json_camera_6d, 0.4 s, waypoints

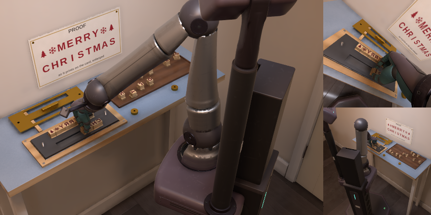R -251 63 1403, 2 76 65, -62 -50 60, 5, tips 16 32 124, 17 60 125, 7 45 63, -10 43 56, -22 42 51. Base. Camera 1013, 2 -75 -66
{"arm": {"position": [-0.251, 0.063, 1.403], "rotation": [-0.785, 0.416, -0.459, -0.619, -0.503, 0.603], "gripper": 0.005, "thumb": [0.016, 0.032, 0.124], "index": [0.017, 0.060, 0.125], "middle": [0.007, 0.045, 0.063], "ring": [-0.010, 0.043, 0.056], "little": [-0.022, 0.042, 0.051]}, "base": [0.000, 0.000, 0.000]}

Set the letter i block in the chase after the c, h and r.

{"arm": {"position": [-0.250, 0.067, 1.405], "rotation": [-0.786, 0.409, -0.464, -0.618, -0.554, 0.559], "gripper": 0.000, "thumb": [0.018, 0.047, 0.119], "index": [0.019, 0.045, 0.120], "middle": [0.007, 0.045, 0.063], "ring": [-0.010, 0.043, 0.056], "little": [-0.022, 0.042, 0.051]}, "base": [0.000, 0.000, 0.000]}
